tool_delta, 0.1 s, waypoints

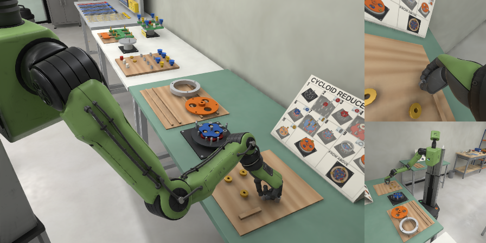R 288 698 608, 0 100 0, 95 0 -30, 7, tips 15 36 124, 24 58 126, 6 57 125, -10 40 63. Base. Camera 1570, 1 56 83, 100 -2 0

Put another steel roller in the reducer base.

R500500500499500500493t501510497i499494497m500496498r500500498 B500500500
